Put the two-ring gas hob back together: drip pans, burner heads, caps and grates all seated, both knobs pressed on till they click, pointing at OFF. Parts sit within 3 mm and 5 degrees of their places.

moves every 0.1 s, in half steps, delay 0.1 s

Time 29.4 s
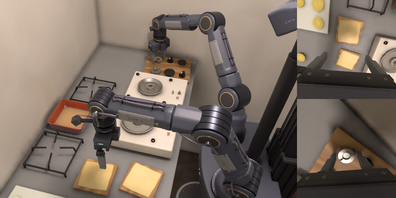C543 R524749595500600500585500553061e576661545 L473710405500600500514500599110e547645380

hold
hold
R503496497500498500474
hold
hold
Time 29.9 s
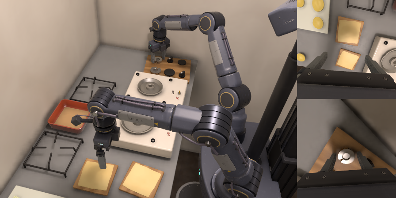C543 R524749595500600500585500553061e576661545 L473710405500600500514500599110e547645380

hold
hold
hold
R501494499
R501466499
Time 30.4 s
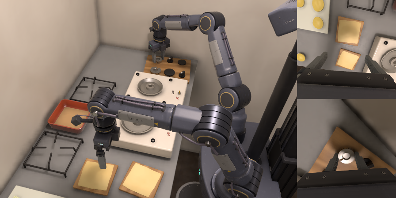C543 R524749595500600500585500553046e576661545 L473710405500600500514500599110e547645380

R499436490500496500500
R492428455500470500500
R489442416500442500500
R486456394500426500500
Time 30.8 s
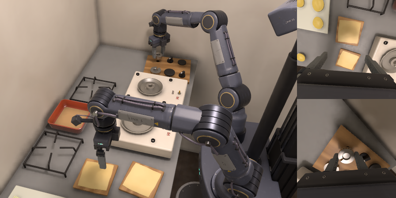C543 R522738589500600500576500565046e580654539 L473710405500600500514500599110e547645380

R485464387500420500500
R483470388500420500500
R483470385500418500500
R483468385500418500500
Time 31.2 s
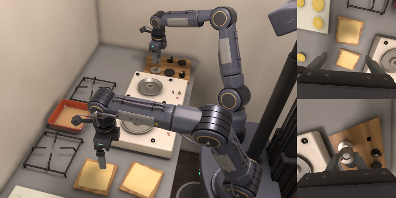C543 R519731568500600501534499594046e585648533 L473710405500600500514500599110e547645380

R483468385500416500500
R483470385497418500500e511492489
R483470388499420499500
R483470391500422500500
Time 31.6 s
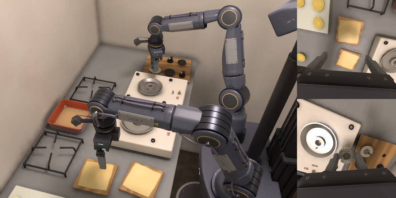C543 R515724541500600500465500594046e590645527 L473710405500600500514500599110e547645380

R485476395500426500500
R491504431499452501500
R498530466497476500500
R500528492
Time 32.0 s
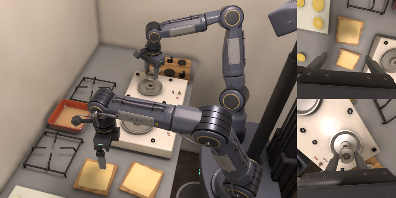C543 R512721523500600501429499571046e588644526 L473710405500600500514500599110e547645380

R501510499
hold
hold
hold
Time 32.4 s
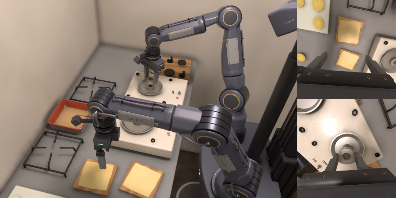C543 R512725522500600500427500568046e587645527 L473710405500600500514500599110e547645380

hold
hold
R501500501
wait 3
R501510501501498501500
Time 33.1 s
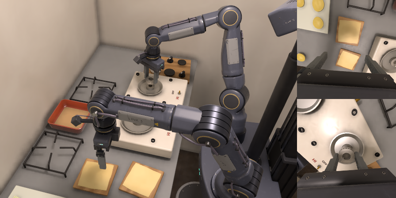C543 R512725522500600500427500568046e587645527 L473710405500600500514500599110e547645380

R501522501
R501524501
R500520500
R501518499
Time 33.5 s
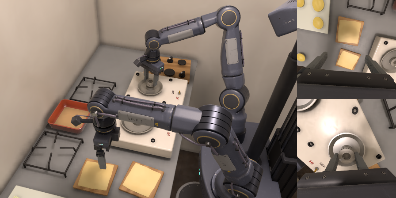C543 R512730523500600500426500568046e586645527 L473710405500600500514500599110e547645380

R503518500
R503510500
hold
hold
R501498499
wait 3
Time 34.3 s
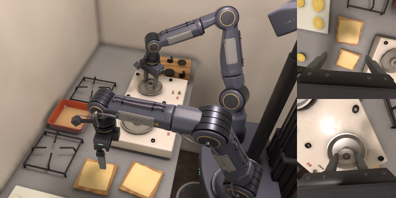C543 R512733523500600500426500568046e585646528 L473710405500600500514500599110e547645380

R501498499500500500526
hold
hold
hold
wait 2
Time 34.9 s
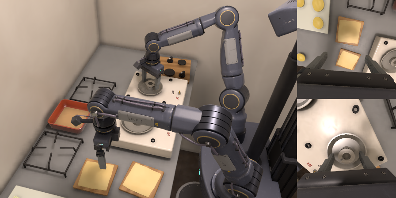C543 R512732523500600500426500568072e585646528 L473710405500600500514500599110e547645380

R503490500
R503466503
R505456520500504500500
R512474564501510499500
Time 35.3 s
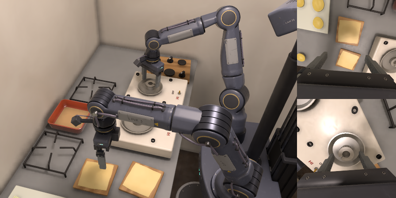C543 R512728523499600500426500568072e586645527 L473710405500600500514500599110e547645380

R520500604501516499500
R522510621500520500500
R524510622499520501500
R522510621500520500500
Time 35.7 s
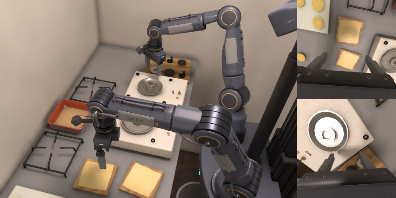C543 R515728545500600500436500576072e589646529 L473710405500600500514500599110e547645380

R520520612501518501500
R517540595501516501500
R515552567501512499500
R508552531
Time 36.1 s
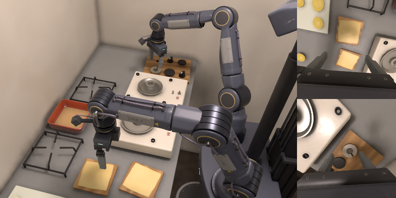C543 R519734568500600500446500584072e587649535 L473710405500600500514500599110e547645380

R503540509
R503518497501500501500
R501504496
hold
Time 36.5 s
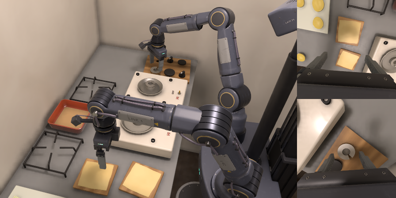C543 R520742570500600500447500585072e584652538 L473710405500600500514500599110e547645380

hold
hold
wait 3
R503514497
R503530497
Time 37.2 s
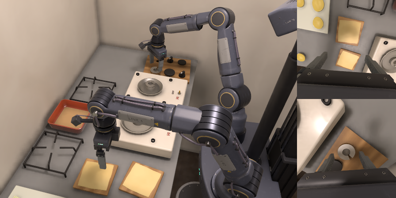C543 R519742570500600500447500585072e584652537 L473710405500600500514500599110e547645380

R503534500
R501528499
R501516499
hold
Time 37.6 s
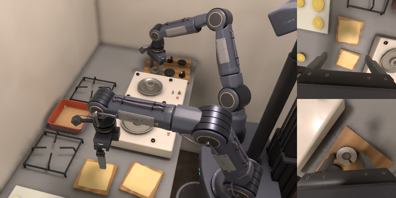C543 R520749570500600500447500585072e582654539 L473710405500600500514500599110e547645380

hold
hold
R501498499500500500475
hold
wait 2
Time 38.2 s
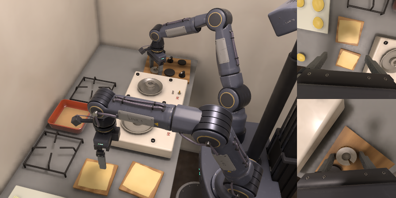C543 R520749570500600500447500585066e582654539 L473710405500600500514500599110e547645380

hold
hold
R503482497
R503452497
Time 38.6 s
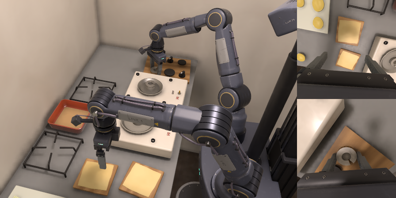C543 R520749570500600500447500585057e582654539 L473710405500600500514500599110e547645380

R500418492500502500500
R497394480500506500500
R491396450500516500500
R484422415500530500500
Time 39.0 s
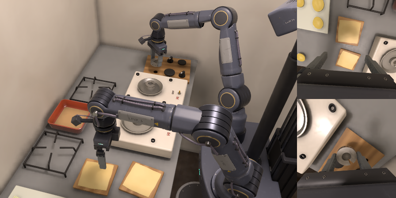C543 R519731567500600500450500587057e586650535 L473710405500600500514500599110e547645380

R478452388500540500500
R474476372500546500500
R475490365500548500500
R475494365499550501500e487496487
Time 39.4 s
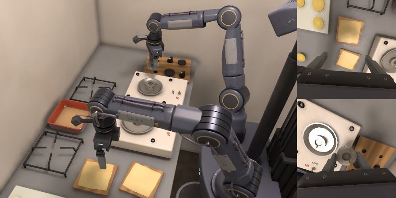C543 R514722543500600501478499598057e589645527 L473710405500600500514500599110e547645380

R475492365499550501500
R474494364497550500500
R472494365500548500500
R474494364500550500500
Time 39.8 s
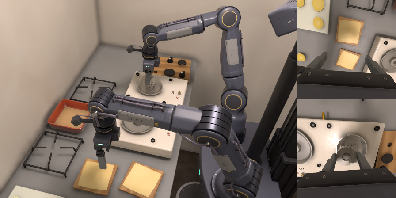C543 R508721514500600500515500599057e585644524 L473710405500600500514500599110e547645380

R474494367499550501500
R474494367499550501500
R475494368499550501500
R475494368499548501500
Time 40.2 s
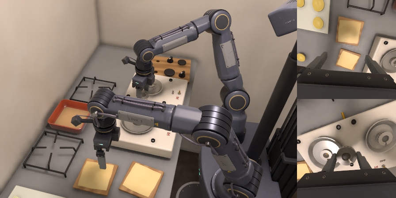C543 R501720481500600501553499585057e570645515 L473710405500600500514500599110e547645380

R480508399499538501500
R489532446499522499500
R497536483
R503518500499502501500
